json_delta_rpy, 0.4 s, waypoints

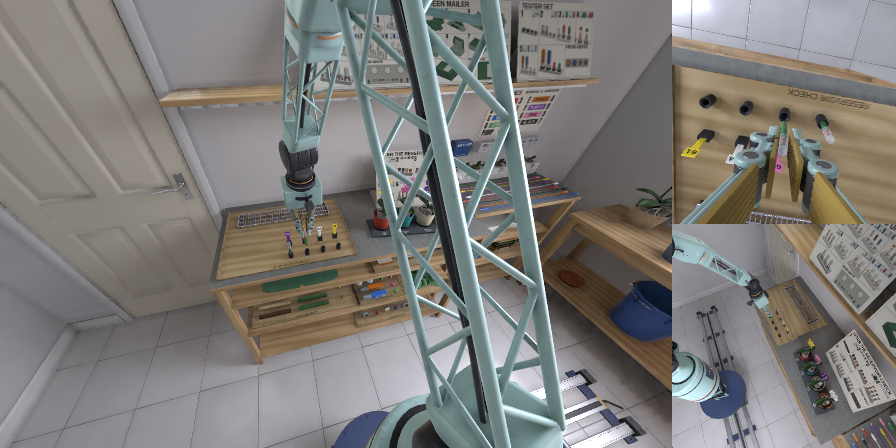R 721 151 161, 17 1 -98, -5 100 0, 11. Camera 62 190 744, 74 -18 -65, -24 -97 0

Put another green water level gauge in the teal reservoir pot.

{"arm": {"position": {"x": 38.4, "y": -136.7, "z": 32.0}, "grip": 0.04}}
